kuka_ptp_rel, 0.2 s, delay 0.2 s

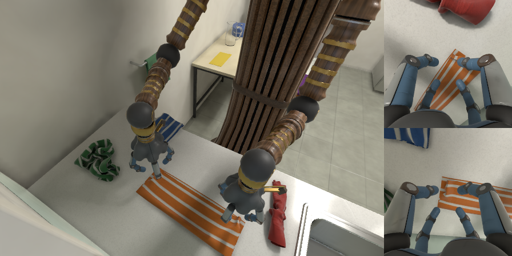R joints 28 36 -62 82 31 -99 -26, 702 -124 1009, 0 0 -100, 49 87 0, 70, tips 0 -45 179, 45 0 179, 0 44 179, -45 0 179. L joints 7 15 -11 95 3 -109 -95, 641 226 1003, 0 0 -100, 15 99 0, 70, tips 0 45 179, 45 0 179, 0 -45 179, -45 0 179. Torso joints 636. Camera 936 250 1701, -53 -40 -75, -61 79 0

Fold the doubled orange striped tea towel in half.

R: PTP_REL {A1 -0.87, A2 1.39, A3 -0.23, A4 -1.78, A5 1.18, A6 0.78, A7 -3.98}
R: GRIP(69.8)
L: PTP_REL {A1 -1.36, A2 -0.12, A3 0.85, A4 0.05, A5 -0.31, A6 0.00, A7 8.48}
L: GRIP(70.3)
